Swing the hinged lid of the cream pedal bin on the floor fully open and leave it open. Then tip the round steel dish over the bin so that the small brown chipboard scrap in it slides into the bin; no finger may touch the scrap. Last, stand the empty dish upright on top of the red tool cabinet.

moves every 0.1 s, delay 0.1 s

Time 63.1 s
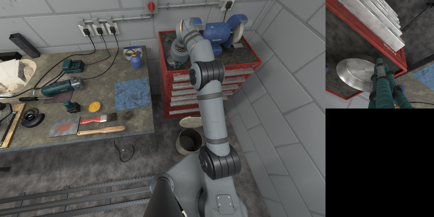C563 R524641402500594535501535406007e536574318

R499501500500500500500
hold
R499502501499500500521
hold
R499502501500500500500
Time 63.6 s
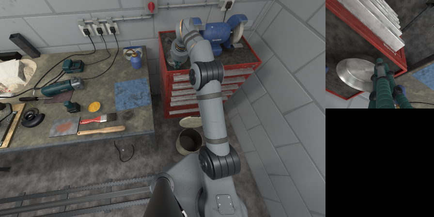C563 R524641402500594535501535406009e536574319

R500500500
hold
hold
hold
hold
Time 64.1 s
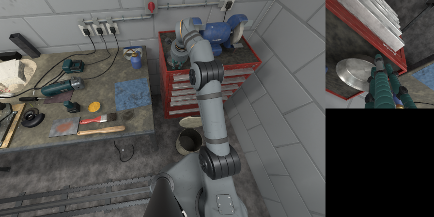C563 R524641402500594535501535406028e536574319

hold
hold
hold
R500501501
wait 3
R500490496500500500540
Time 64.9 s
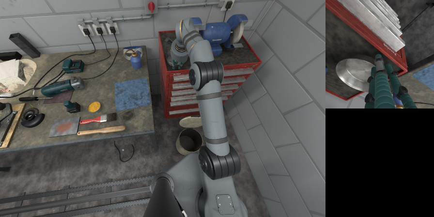C563 R524641402500594535501535406028e536575319

R500480492500500500540
R501473485500500500540
R501471478500500500540
R501473470500500500540
R500476464499500500540
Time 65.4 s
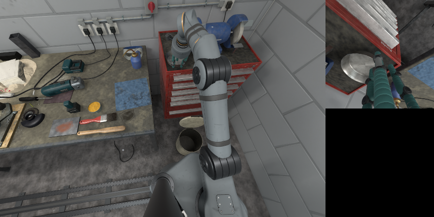C563 R525631396500594535501535406047e537566313

R500479461499500500540
R501482463499500500540
R501486471499500500540
R500491480499500500540
R500496490499500499536
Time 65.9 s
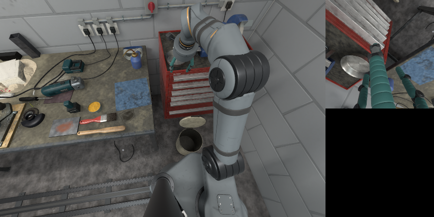C563 R525620378499593536501536407092e541550295

hold
R499501500499500500500
hold
hold
hold
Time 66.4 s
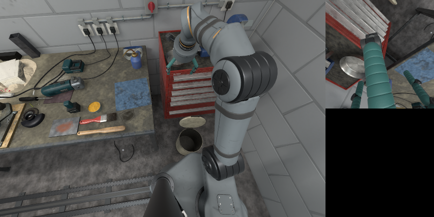C563 R525619375500594535501535406128e541549293

hold
hold
hold
hold
hold
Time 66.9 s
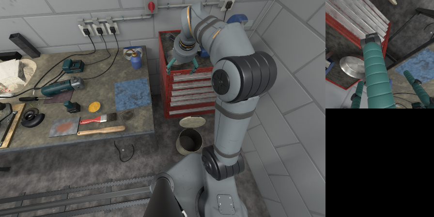C563 R525619375500594535501535406128e541549293

hold
hold
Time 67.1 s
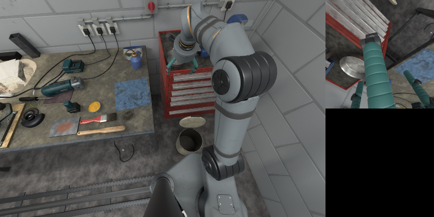C563 R525619375500594535501535406128e541549293

hold
hold
hold
hold
hold
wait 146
done
